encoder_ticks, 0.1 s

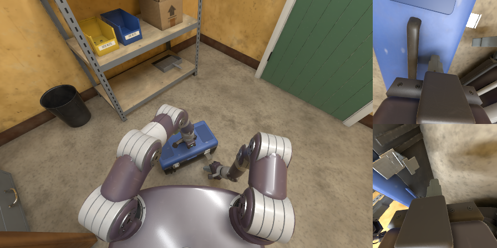R joints 15 79 72 32 112 45 -71, 367 -119 92, 39 57 -72, -69 -33 -64, 0. L joints -25 71 25 62 8 18 -46, 471 -9 193, 5 -7 -100, -89 -45 -1, 0. Torso joints 226. Camera 12 0 1091, 57 1 -82, 2 -100 0
2216,2947,2863,2410,3322,2560,1239,0,1768,2852,2330,2758,2138,2254,1525,0,226

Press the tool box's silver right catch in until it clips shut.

2275,3019,2770,2384,3243,2534,1283,0,1769,2870,2332,2744,2166,2253,1498,0,225
